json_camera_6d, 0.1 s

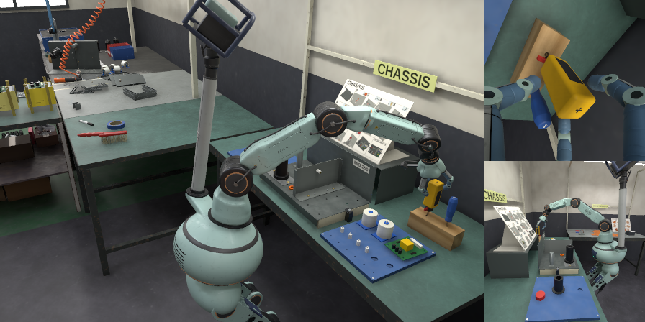R 727 96 1508, 37 69 62, 74 -63 25, 67, tips 0 -41 146, 36 21 147, -36 20 147. Base. Camera 961, 0 -89 -45
{"arm": {"position": [0.727, 0.096, 1.508], "rotation": [-0.559, -0.371, 0.741, 0.741, -0.625, 0.246], "gripper": 0.067, "thumb": [0.000, -0.041, 0.146], "index": [0.036, 0.021, 0.147], "middle": [-0.036, 0.020, 0.147]}, "base": [0.000, 0.000, 0.000]}

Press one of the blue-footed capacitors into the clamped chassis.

{"arm": {"position": [0.718, 0.080, 1.493], "rotation": [-0.560, -0.372, 0.740, 0.741, -0.624, 0.247], "gripper": 0.071, "thumb": [0.000, -0.045, 0.147], "index": [0.039, 0.023, 0.147], "middle": [-0.039, 0.022, 0.147]}, "base": [0.000, 0.000, 0.000]}
